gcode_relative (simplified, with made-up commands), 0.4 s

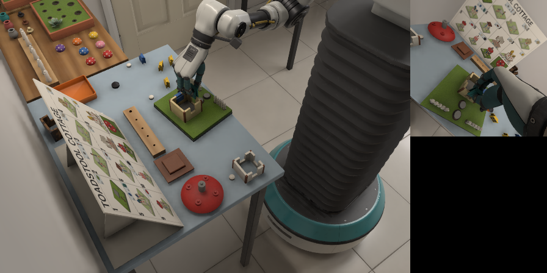R 468 -312 891, 0 0 -100, 100 9 0, 8, tips 15 35 124, 23 59 125, 6 57 126, -10 43 56, -22 41 51. Base. Camera 934 298 1684, -38 -46 -80, -75 66 -2

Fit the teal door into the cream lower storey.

G91 G1 X0.2 Y-0.4 Z-10.7 A0.0 B0.0 C0.0 S0.0
